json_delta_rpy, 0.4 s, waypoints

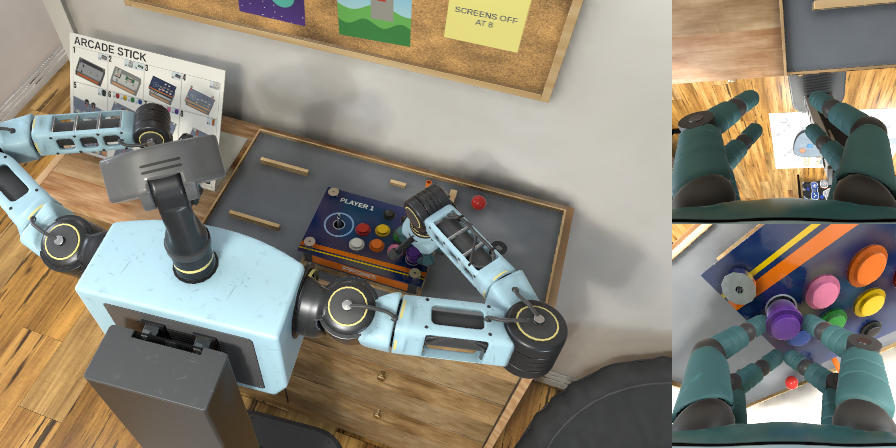R 389 -310 101, 27 2 -96, 55 82 17, 26, tips 19 -20 130, 19 23 131, -19 7 127, -19 -8 127. L 333 213 161, 0 0 -100, -17 -98 0, 44, tips 18 30 131, 19 -30 132, -19 -30 131, -19 30 131. Base. Camera -392 -354 1227, 57 17 -81, 26 -96 -1

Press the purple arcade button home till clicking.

{"right": {"position": {"x": 0.0, "y": 0.6, "z": -9.4}, "grip": 0.11, "thumb": {"thumb_x": 0.0, "thumb_y": 9.8, "thumb_z": -3.0}, "index": {"index_x": 0.0, "index_y": -15.8, "index_z": -4.9}, "middle": {"middle_x": 0.0, "middle_y": -0.4, "middle_z": 0.2}, "ring": {"ring_x": 0.0, "ring_y": 1.3, "ring_z": -0.8}}, "left": {"position": {"x": -0.1, "y": 0.1, "z": 0.0}, "thumb": {"thumb_x": 0.0, "thumb_y": 0.2, "thumb_z": 0.0}, "index": {"index_x": 0.0, "index_y": -0.3, "index_z": 0.0}, "middle": {"middle_x": 0.0, "middle_y": -0.3, "middle_z": 0.0}, "ring": {"ring_x": 0.0, "ring_y": 0.3, "ring_z": 0.0}}}
